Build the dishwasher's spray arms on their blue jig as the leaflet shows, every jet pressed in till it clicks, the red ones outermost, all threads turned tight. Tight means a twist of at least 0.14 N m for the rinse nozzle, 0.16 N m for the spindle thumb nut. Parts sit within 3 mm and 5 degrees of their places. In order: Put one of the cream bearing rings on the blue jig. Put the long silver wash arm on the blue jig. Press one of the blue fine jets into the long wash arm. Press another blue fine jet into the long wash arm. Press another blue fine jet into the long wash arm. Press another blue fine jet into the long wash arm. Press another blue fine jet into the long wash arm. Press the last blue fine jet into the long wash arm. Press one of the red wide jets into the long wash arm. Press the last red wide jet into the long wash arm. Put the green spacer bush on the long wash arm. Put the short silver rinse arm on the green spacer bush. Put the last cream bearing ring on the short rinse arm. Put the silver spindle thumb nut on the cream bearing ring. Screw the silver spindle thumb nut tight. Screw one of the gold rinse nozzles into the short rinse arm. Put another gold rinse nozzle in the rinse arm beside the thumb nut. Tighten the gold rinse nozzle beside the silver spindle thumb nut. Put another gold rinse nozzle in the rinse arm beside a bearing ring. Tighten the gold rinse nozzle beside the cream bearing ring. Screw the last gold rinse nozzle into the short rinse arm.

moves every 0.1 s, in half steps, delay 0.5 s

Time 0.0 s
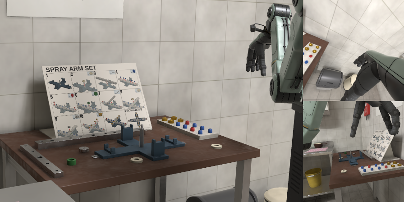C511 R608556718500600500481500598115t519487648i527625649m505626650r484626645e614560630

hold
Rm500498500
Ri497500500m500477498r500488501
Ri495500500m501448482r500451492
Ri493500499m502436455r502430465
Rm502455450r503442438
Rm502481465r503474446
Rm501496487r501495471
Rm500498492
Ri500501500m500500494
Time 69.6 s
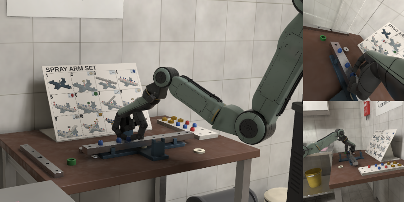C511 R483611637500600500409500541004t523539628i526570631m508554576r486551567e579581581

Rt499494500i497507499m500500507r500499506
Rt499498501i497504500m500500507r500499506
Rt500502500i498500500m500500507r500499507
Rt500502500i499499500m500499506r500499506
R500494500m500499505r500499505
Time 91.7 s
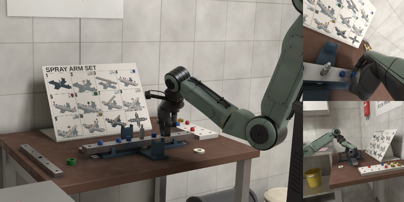C511 R514612656500600500489500599004t520540627i524570631m508554576r486552568e586584577

hold
R499502498
R499506498
hold
hold
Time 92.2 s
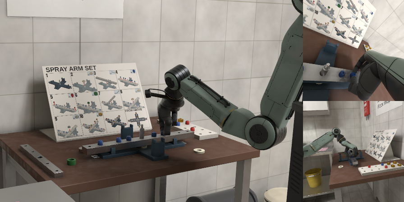C511 R515611656500600500489500599003t521540628i524570631m508554576r486552568e586584577

hold
Rt504509496i502491495
Rt500499500i500499500
Ri500501500
Rt500499500
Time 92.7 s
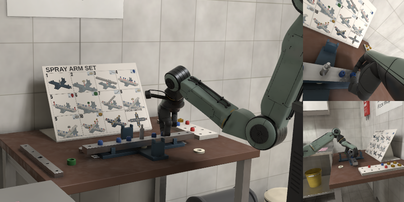C511 R515611656500600500489500599004t521540628i525570631m508554576r486552568e586584577

R500500500
Rt501499500i500500499
Rt501495500i499505499m500500501r500500501
Rt502492502i499509499m500499506r500498505
Rt501494501i499507500m500499507r500499506
Rt501499500i500502500m500500507r500499506
Rt501503499m500500507r500499506
Ri500499500m500499506r500498505
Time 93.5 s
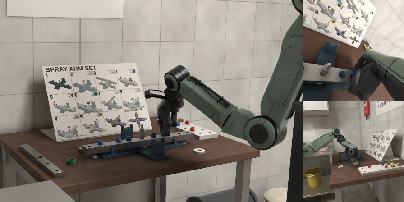C511 R514611656500600500490500599007t520537628i524572631m508554576r486552568e586584577

R501490502t500502500r500498504
R502472504m500500502r500499502
R507468526500506500500
R516478560500512500500
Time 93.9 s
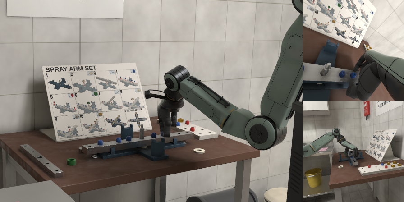C511 R514611656500600500490500599016t522531629i523579631m508553584r486550575e586584577

R522490585500516500500
R524494598500518500500
R525494600502520499500
R526492597502520499500
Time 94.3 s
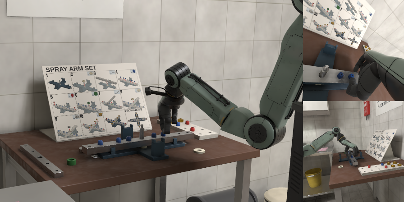C511 R515607657500600500490500600013t522534629i523579631m508553589r487548579e585583578

R527492594503518501500
R526492597503518501500
R527494599502518499500
R525492600502520499500
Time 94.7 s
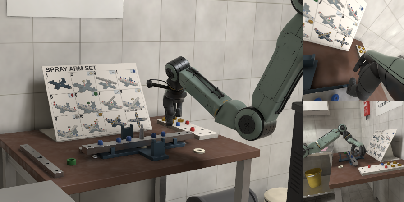C511 R520605676500600499503501600013t522534629i523579631m508553589r487548579e580580587

R525494595503520501500
R524492589503518501500
R520500568502512499500
R511510542502508499500
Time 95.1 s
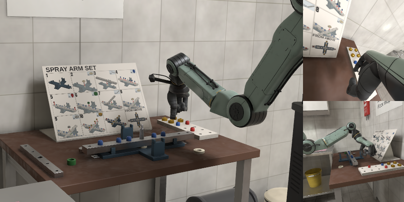C511 R525604697500600499517501599013t522534629i523579631m508553589r487548579e576573600

R506514520
R500508504
R497502499503500501500
hold
